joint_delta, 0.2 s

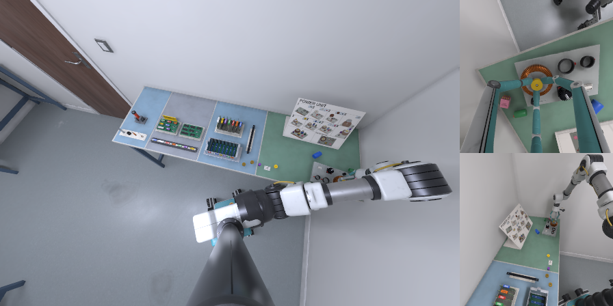R joints 15 124 -105 87 -3 35 74, 10 -784 930, 0 0 -100, 98 19 0, 20, tips 0 -15 199, 15 9 199, -14 9 199. Torso joints 427. Base. Camera 31 -29 1926, 35 -9 -93, -27 -96 -1

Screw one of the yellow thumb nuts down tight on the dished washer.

R429500516525609485729485t500509497i486495495m512494496
